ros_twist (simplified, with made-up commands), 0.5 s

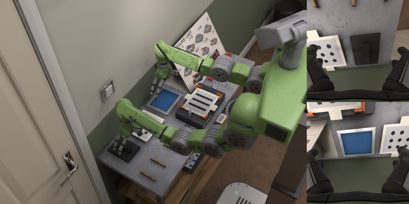R 639 -115 152, -1 0 -100, 4 100 0, 126, tips 18 -96 131, 18 96 133, -18 96 133, -18 -96 133. L 617 231 84, -1 -1 -100, 14 99 -1, 126, tips 18 96 131, 18 -97 132, -18 -97 132, -18 96 132. Base. Camera -134 942 1562, 41 -50 -76, -82 -56 -7

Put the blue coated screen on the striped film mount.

right_twist: {linear: {x: 0.016, y: 0.000, z: -0.145}, angular: {x: -0.01, y: 0.00, z: 0.11}}
right_gripper: {position: 0.126}
right_thumb: {thumb_x: 0.000, thumb_y: 0.000, thumb_z: 0.000}
right_index: {index_x: 0.000, index_y: 0.000, index_z: 0.000}
right_middle: {middle_x: 0.000, middle_y: 0.000, middle_z: 0.000}
right_ring: {ring_x: 0.000, ring_y: 0.000, ring_z: 0.000}
left_twist: {linear: {x: 0.058, y: 0.053, z: -0.014}, angular: {x: 0.00, y: -0.01, z: 0.25}}
left_gripper: {position: 0.126}
left_thumb: {thumb_x: 0.000, thumb_y: 0.000, thumb_z: 0.000}
left_index: {index_x: 0.000, index_y: 0.000, index_z: 0.000}
left_middle: {middle_x: 0.000, middle_y: 0.000, middle_z: 0.000}
left_ring: {ring_x: 0.000, ring_y: 0.000, ring_z: 0.000}
cmd_vel: {linear: {x: 0.000, y: 0.000}, angular: {z: 0.000}}
